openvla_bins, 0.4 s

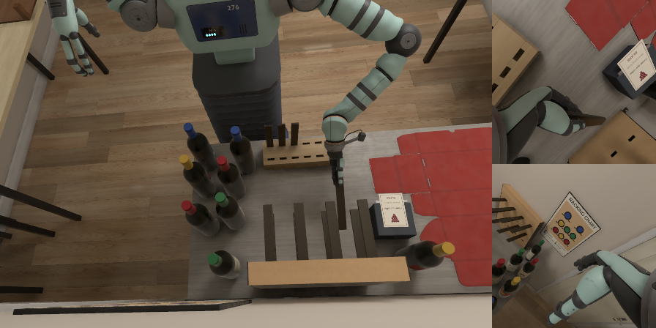R -317 -231 635, 12 39 91, 2 92 -39, 81, tips 13 -10 103, 18 89 104, 3 90 105. L 311 62 1027, 4 97 -23, -11 -22 -97, 5, tips 13 -31 105, 18 -49 105, 3 -48 106. Base. Camera 1140, -12 -39 -91

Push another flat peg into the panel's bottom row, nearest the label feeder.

128 128 128 128 128 128 255 128 128 128 128 128 128 128 128 128 140 164 133 72 132 134 0 128 128 128 128 128 128 128 128 128 128 128 128
